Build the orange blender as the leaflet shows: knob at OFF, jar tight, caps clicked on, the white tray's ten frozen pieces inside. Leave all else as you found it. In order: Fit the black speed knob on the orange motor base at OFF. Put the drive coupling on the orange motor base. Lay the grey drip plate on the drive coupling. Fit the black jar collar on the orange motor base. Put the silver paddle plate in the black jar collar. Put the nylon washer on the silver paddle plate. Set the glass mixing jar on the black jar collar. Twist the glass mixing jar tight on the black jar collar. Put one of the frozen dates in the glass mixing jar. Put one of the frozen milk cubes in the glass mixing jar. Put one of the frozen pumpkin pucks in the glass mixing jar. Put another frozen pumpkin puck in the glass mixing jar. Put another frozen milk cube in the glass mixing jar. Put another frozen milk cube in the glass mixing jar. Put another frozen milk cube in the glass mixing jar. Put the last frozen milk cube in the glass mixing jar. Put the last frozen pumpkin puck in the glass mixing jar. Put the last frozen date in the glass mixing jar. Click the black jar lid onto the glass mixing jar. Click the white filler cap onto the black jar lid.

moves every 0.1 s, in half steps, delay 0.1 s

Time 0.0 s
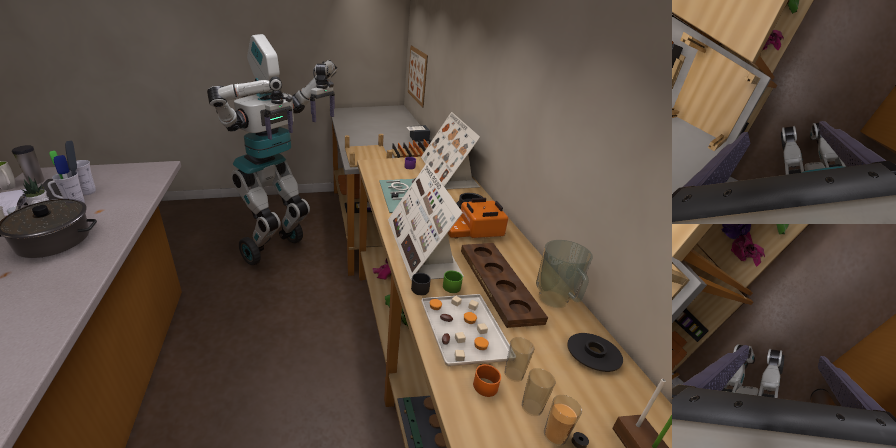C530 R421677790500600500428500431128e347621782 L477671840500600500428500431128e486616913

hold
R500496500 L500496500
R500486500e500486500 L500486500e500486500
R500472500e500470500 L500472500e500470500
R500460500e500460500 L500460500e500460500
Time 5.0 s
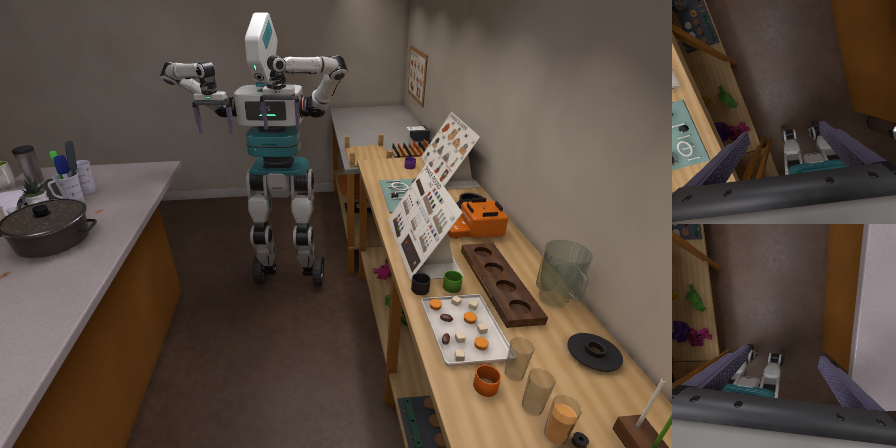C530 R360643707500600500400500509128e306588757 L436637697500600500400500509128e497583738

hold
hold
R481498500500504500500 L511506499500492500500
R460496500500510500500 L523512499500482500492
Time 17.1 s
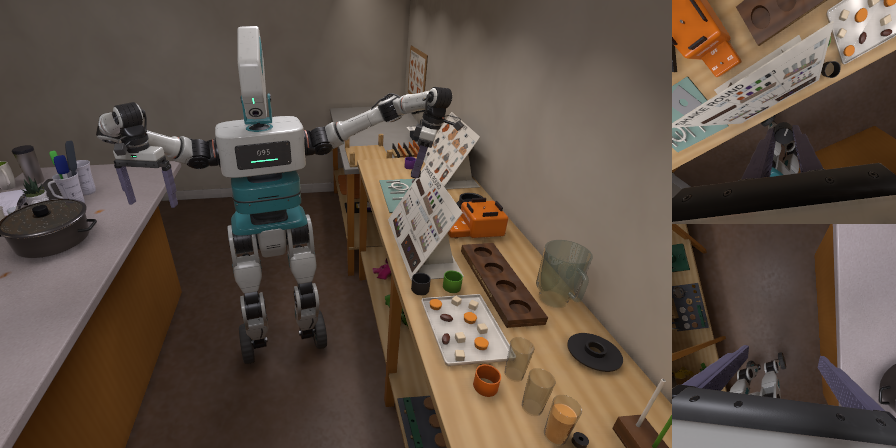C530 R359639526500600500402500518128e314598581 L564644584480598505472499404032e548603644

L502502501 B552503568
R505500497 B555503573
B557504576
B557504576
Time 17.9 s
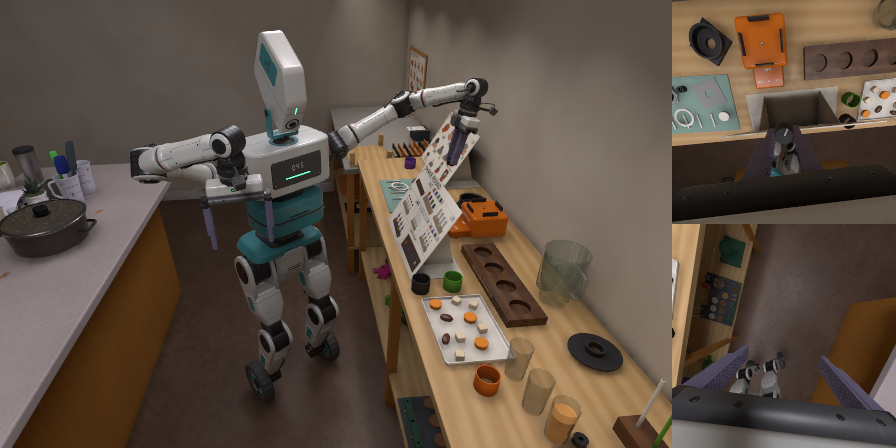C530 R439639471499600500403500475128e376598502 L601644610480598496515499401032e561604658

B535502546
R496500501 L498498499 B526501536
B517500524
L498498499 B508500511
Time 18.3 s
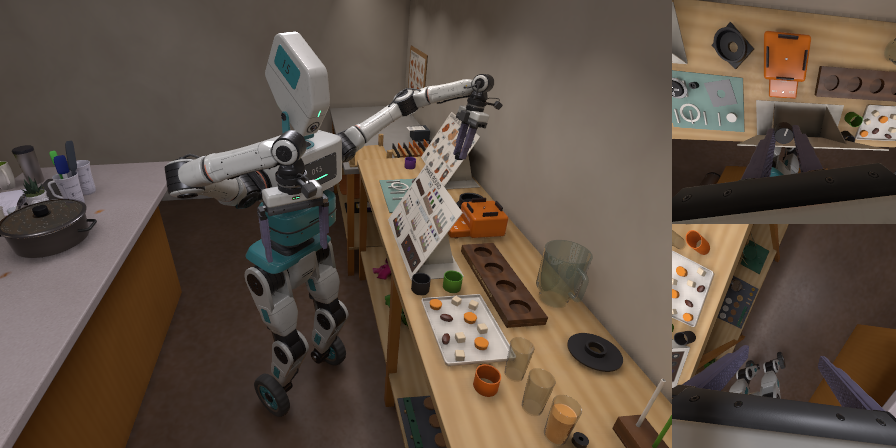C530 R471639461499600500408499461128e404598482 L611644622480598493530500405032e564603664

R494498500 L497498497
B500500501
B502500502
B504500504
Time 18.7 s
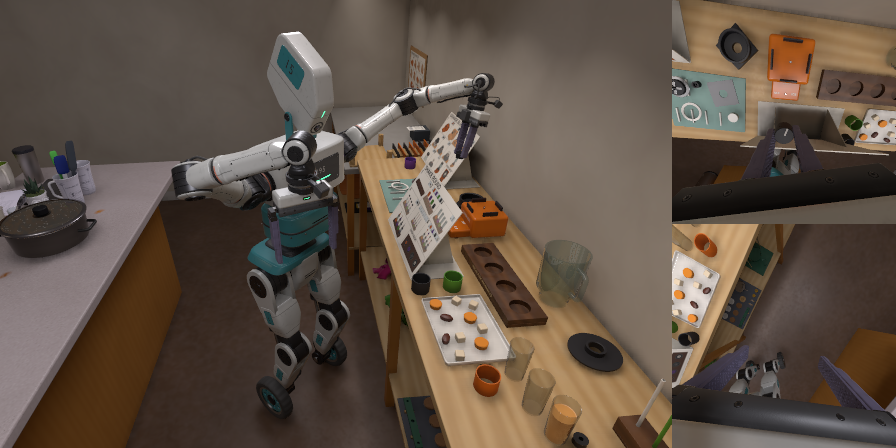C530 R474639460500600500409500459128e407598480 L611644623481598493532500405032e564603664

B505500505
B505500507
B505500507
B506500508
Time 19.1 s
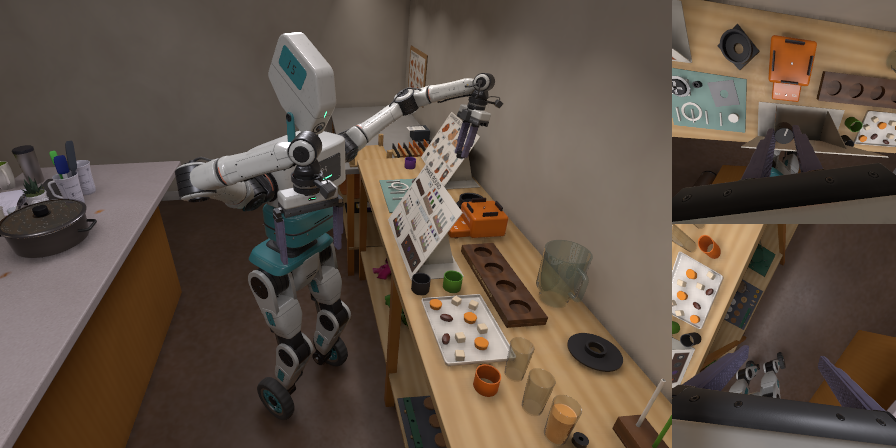C530 R478639459500600500409500457128e410598478 L613644625481598493533500406032e565603665

B507500509
B508500511
B509500511
B509500512
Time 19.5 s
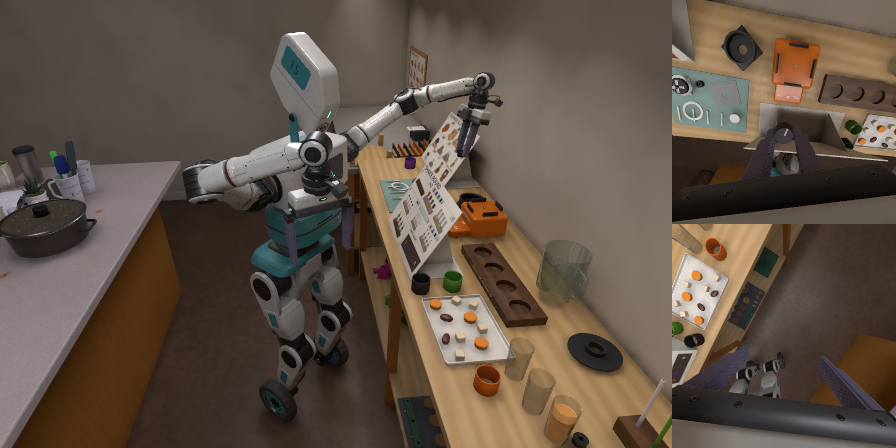C530 R483639458500600500411500455128e416598475 L614644627481598492535500406032e565603666

B509500512
B510500513
B510500513
B510500514
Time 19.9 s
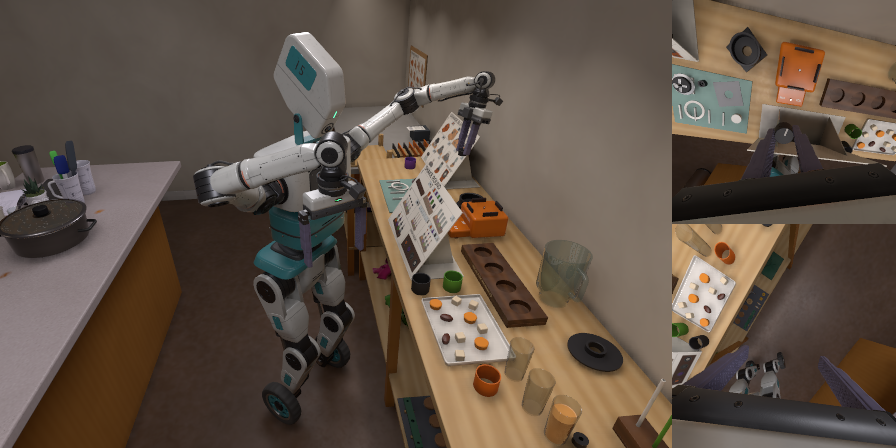C530 R493639456500600500412500452128e424598471 L616644631481598491539499408032e565603668

B510500514
B511500514
B511500514
B511501514
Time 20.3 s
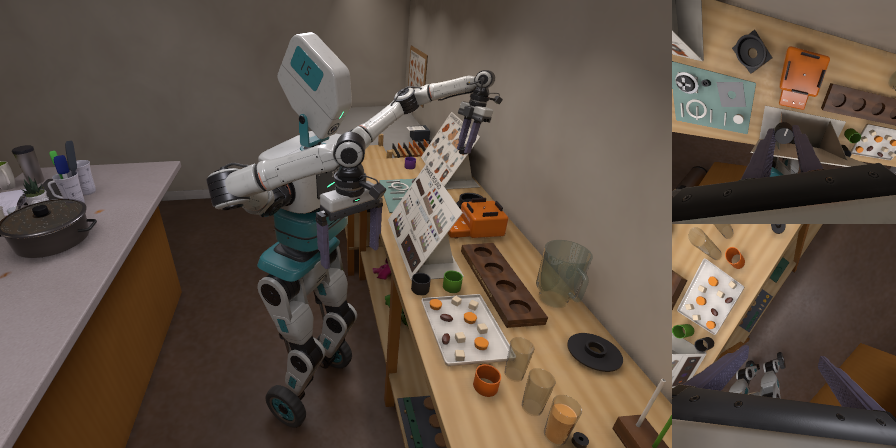C530 R502639455500600500415500448128e433598467 L618644635482598491543499410032e566603670

B510501514
B510500513
B510500513
B510500513
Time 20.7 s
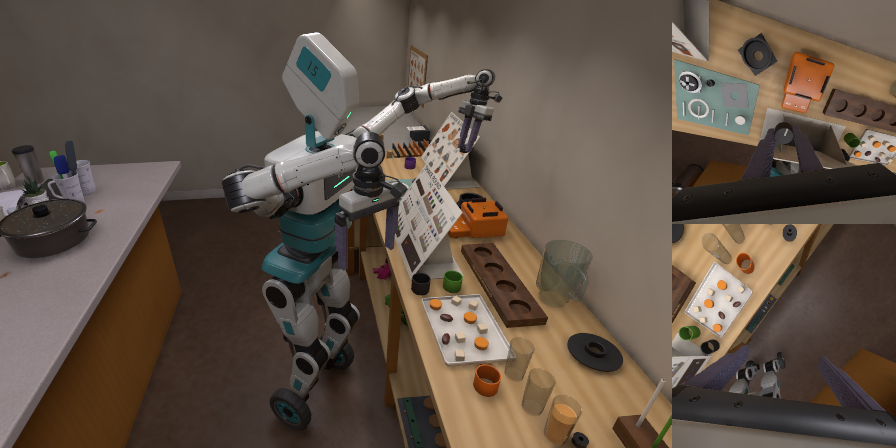C530 R512639455500600500417500444128e442598463 L620644639482598490547499412032e566603671

B509500512
B508500511
B508500510
B507500510
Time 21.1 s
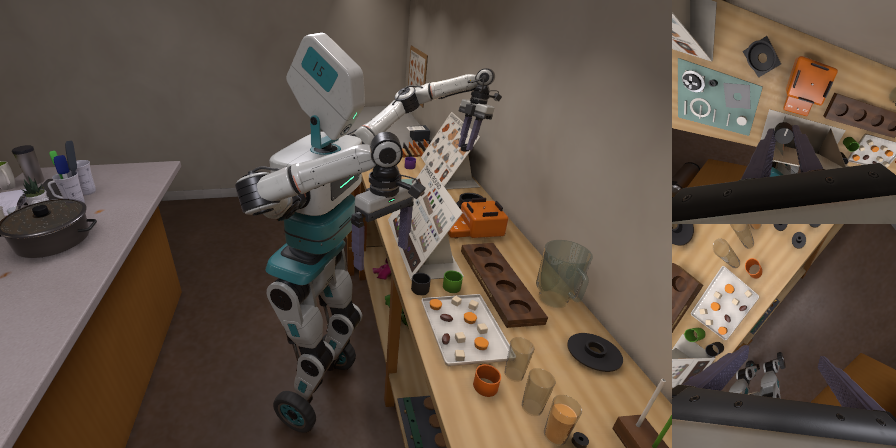C530 R520639454500600500419500441128e450598460 L621644642482598489550500413032e567603673

B507500509
B506500508
B505500506
B504500505
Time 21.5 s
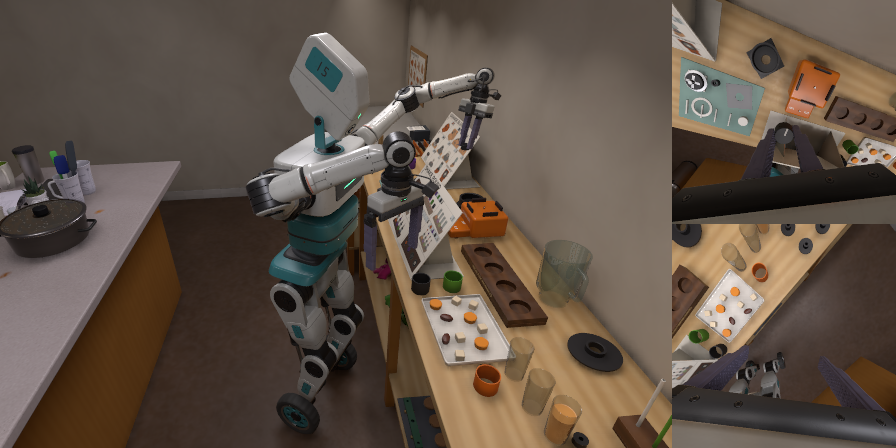C530 R526639454500600500421500439128e456598458 L622644645483598489552500415032e567603674

B503500504
B502500503
B501500502
hold
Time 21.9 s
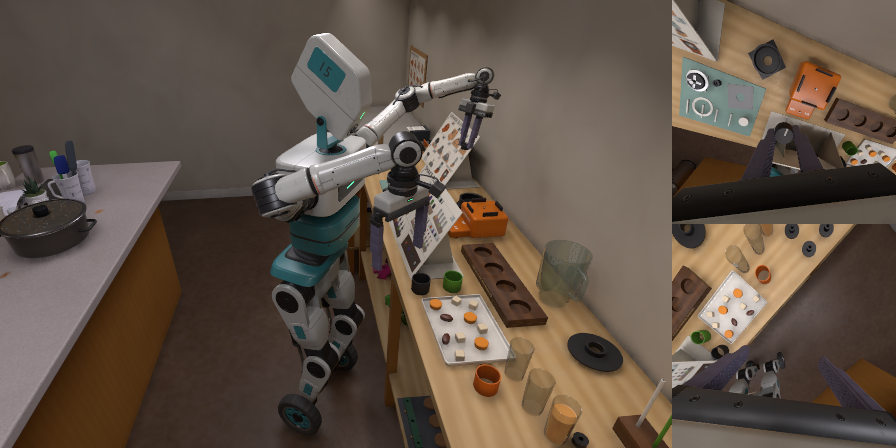C530 R529639454500600500421500438128e459598458 L623644646483598489554500416032e567603675

hold
hold
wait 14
L499504497
L495520490
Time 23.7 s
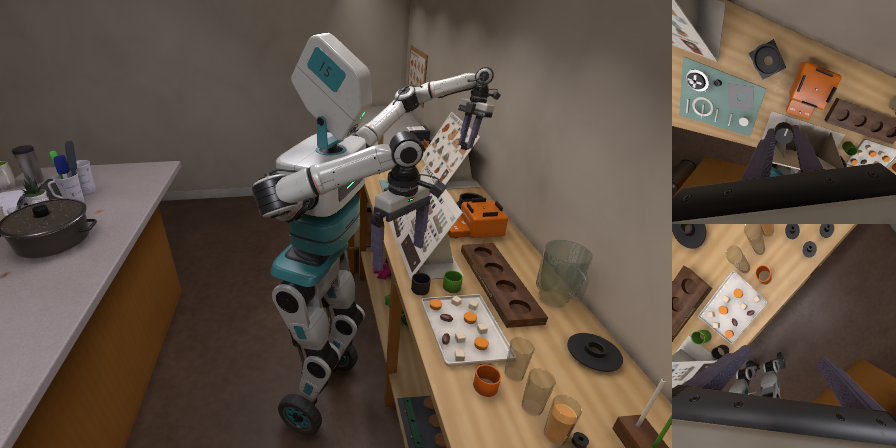C530 R530639454500600500422500438128e459598458 L623644646483598489554500416032e567603675

L492542480
L490566467
L486584460e502544526
L485592455500498500500e503544522
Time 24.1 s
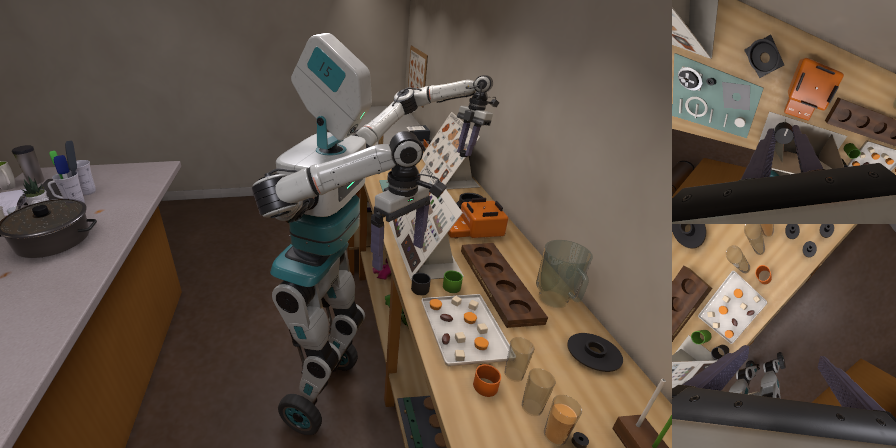C530 R530639455500600500422500438128e459598458 L621653642483598489554500416032e566607678

L483592455e505542516
L483592455e506542513
L483592455498498499500e508540509
L485590455e510532501
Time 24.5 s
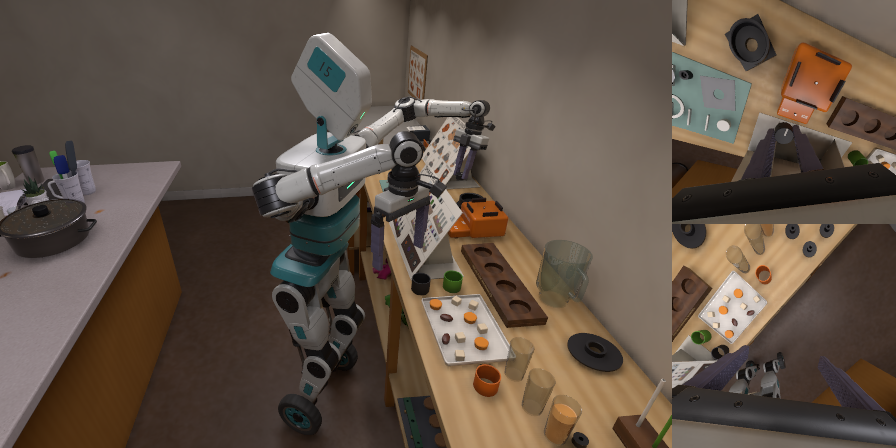C530 R530639454500600500422500438128e459598458 L617673632483598489554500416032e568617682

L485590455e511530497
L484592457e514534494
L484590459498498499500
L490572474
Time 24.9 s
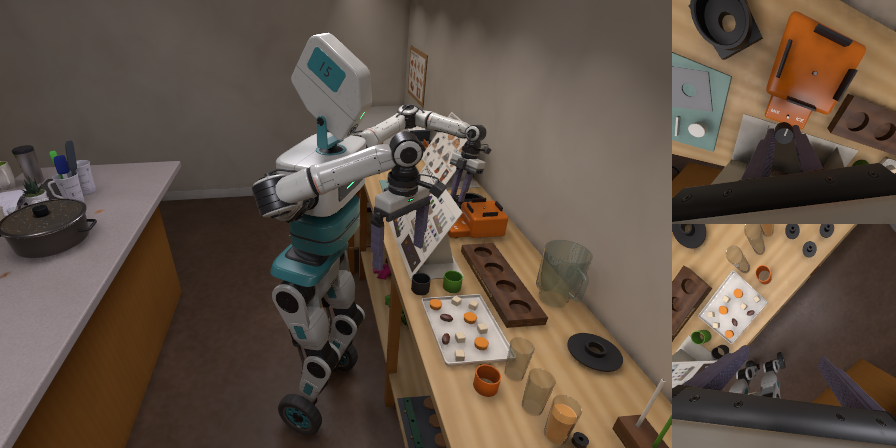C530 R530639454500600500422500438128e459598458 L614694622483598489555500416032e571624681

L495552488
L499528497500500500500
hold
hold
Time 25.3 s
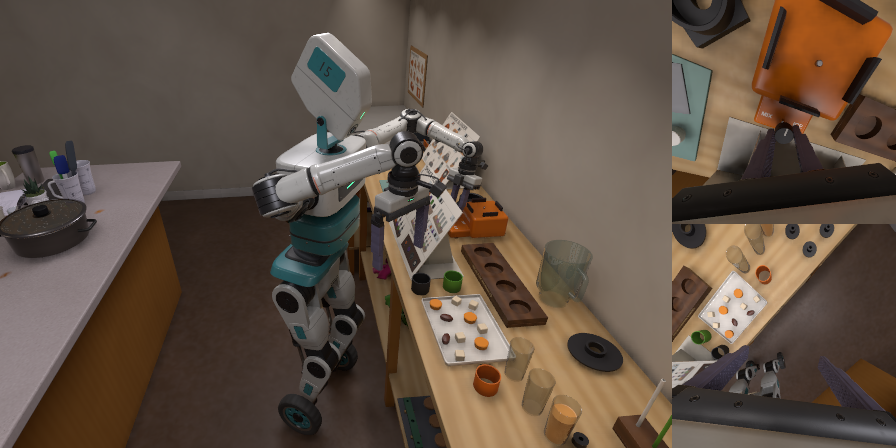C530 R530639455500600500422500438128e459598458 L612706619483598488556500417032e572627680

hold
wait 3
L501516503
L503532503
L501536503
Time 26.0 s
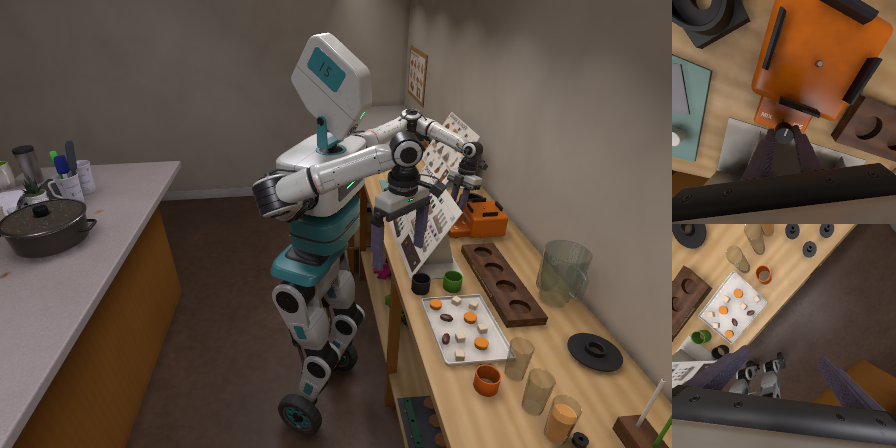C530 R530639454500600500422500438128e459598458 L613707619483598489556500417032e573627680

L500532500
L500530500
L500530500
L500530500
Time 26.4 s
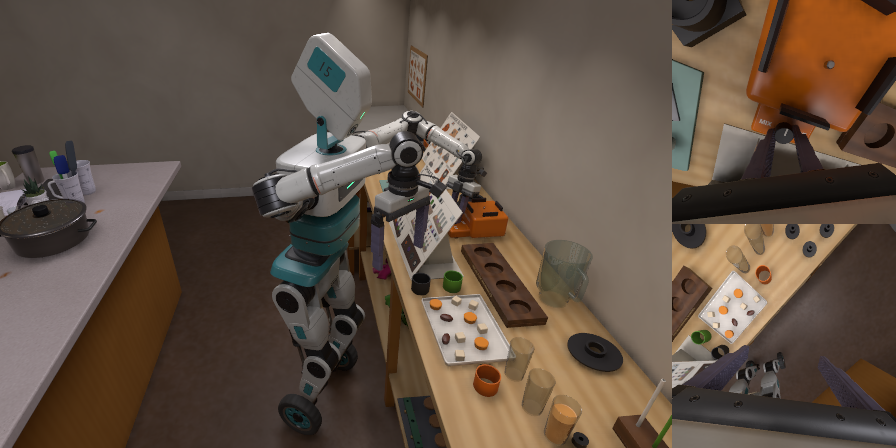C530 R530639454500600500422500438128e459598458 L613714619483598489556500417032e573629679

L500540500500500500500
L500542500
hold
hold
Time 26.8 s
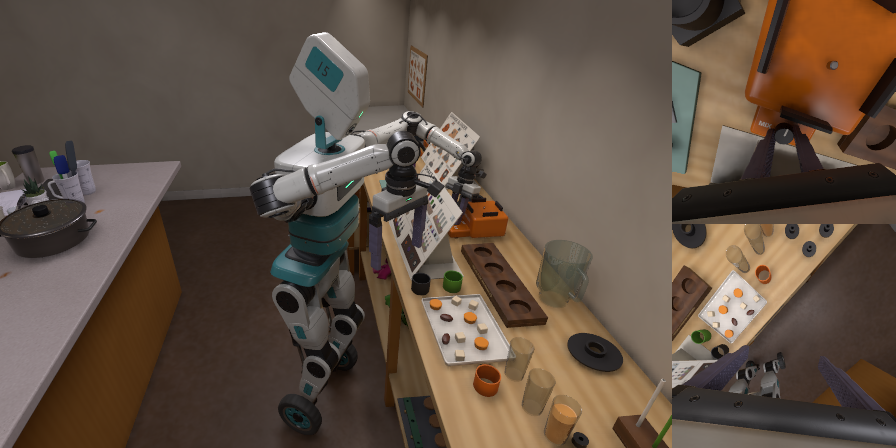C530 R529639455500600500422500438128e459598457 L613715619483598488556500417033e574630678

hold
L500526500
L500516500
L500506500
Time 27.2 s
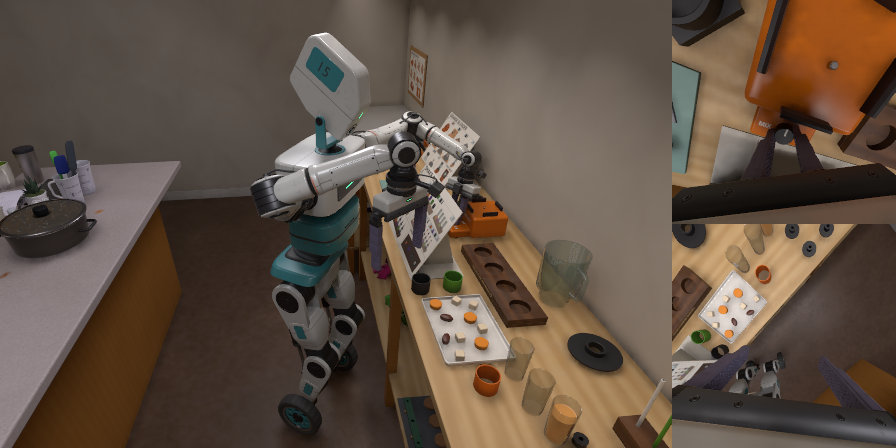C530 R529639454500600500422500438128e459598457 L613715619483598488556500417032e574630679

L500496500
L500494500
hold
hold
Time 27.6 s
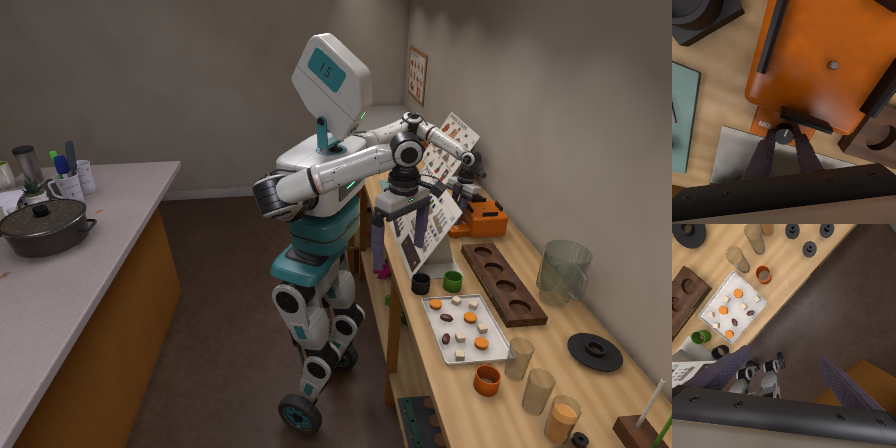C530 R530639454500600500422500438128e459598458 L613715619483598488556500417032e573630679

hold
L500494500500500500517
hold
hold
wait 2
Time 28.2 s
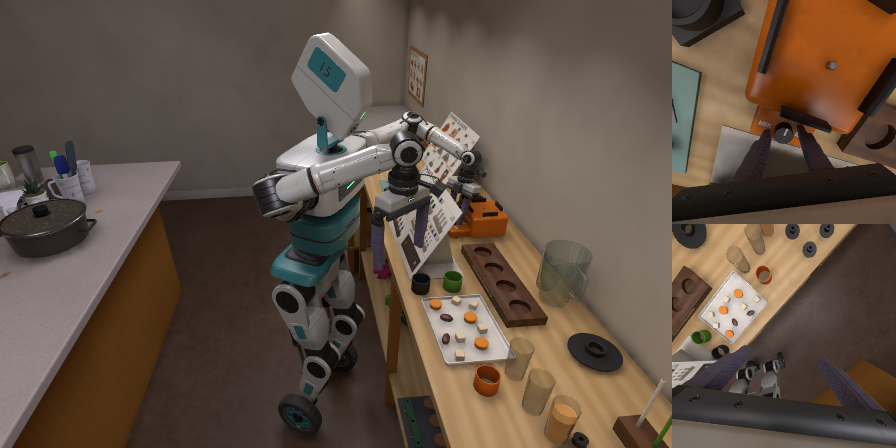C530 R530639455500600500422500438128e459598458 L613715619483598488556499417049e573630679

hold
L500498500
L500480500
L501458504502498501500
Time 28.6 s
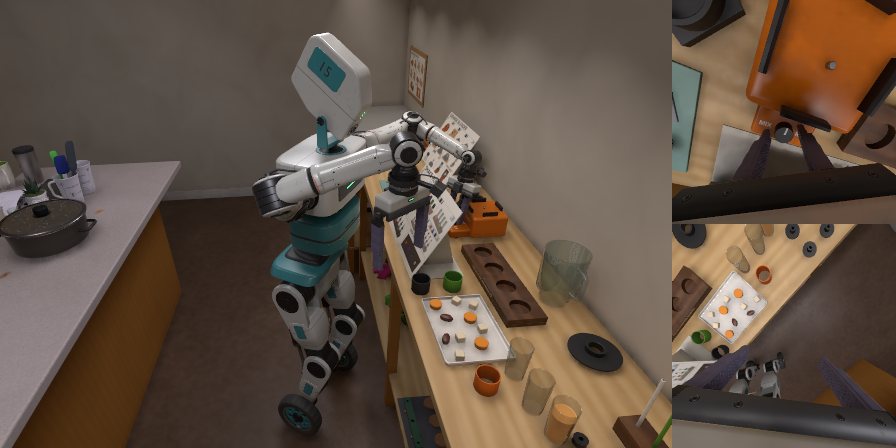C530 R530639455500600500422500438128e459598458 L613714619483598488556500417049e573630679

L498442527502494501500
L496436551503488499500
L494440572504482499500
L492452584506478500500
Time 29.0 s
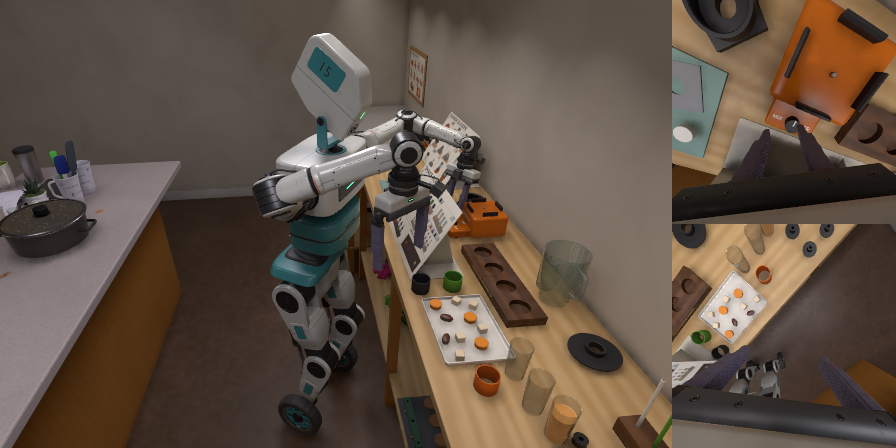C530 R530639454500600500422500438128e459598458 L612701627485598488561500421049e569629684

L493464592507476498500
L493472594507476498500
L492484598507476498500
L493494599507476498500
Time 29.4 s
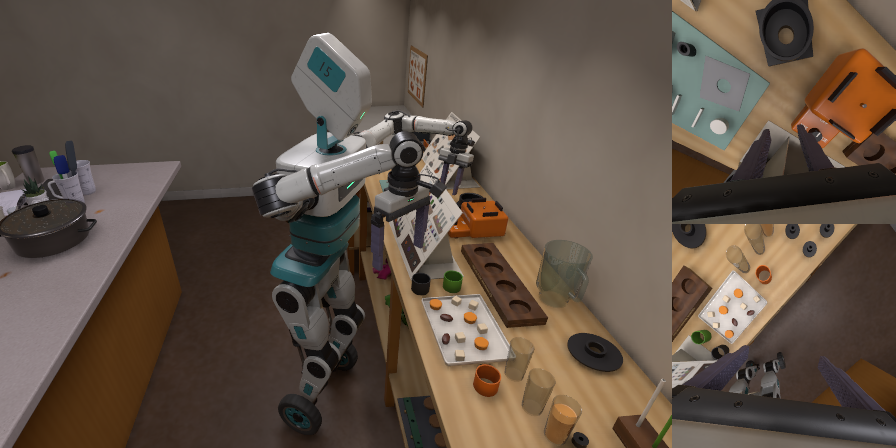C530 R530639455500600500422500438128e459598458 L611693647488599490575502433049e558633694

L493504599507476498500
L493512599508478496500
L493516601508478496500
L493516601508478496497e459532516
